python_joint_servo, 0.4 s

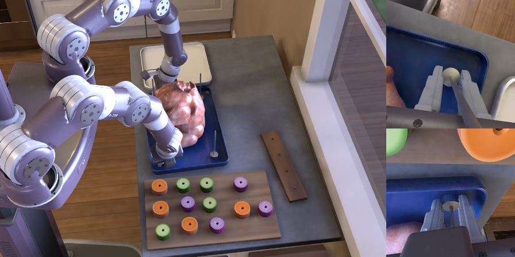R joints -48 72 43 45 65 22 53, 302 192 827, -14 36 -92, -92 -39 -1, 25. L joints 49 80 20 69 -21 32 -10, 243 461 823, -35 -11 -93, -31 95 0, 25. Torso joints 903. Base. Camera 465 -837 2195, -4 65 -76, 100 7 0
right.servo_j([-0.831, 1.254, 0.758, 0.778, 1.138, 0.391, 0.923])
right.gripper.move(0.025)
left.servo_j([0.848, 1.400, 0.348, 1.197, -0.368, 0.555, -0.180])
left.gripper.move(0.025)
torso.move(0.903)
base.move(0.000, 0.000, 0.000)

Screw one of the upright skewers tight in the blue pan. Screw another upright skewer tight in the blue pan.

right.servo_j([-0.831, 1.256, 0.754, 0.780, 1.134, 0.392, 0.927])
right.gripper.move(0.040)
left.servo_j([0.847, 1.400, 0.348, 1.198, -0.361, 0.553, -0.187])
left.gripper.move(0.000)
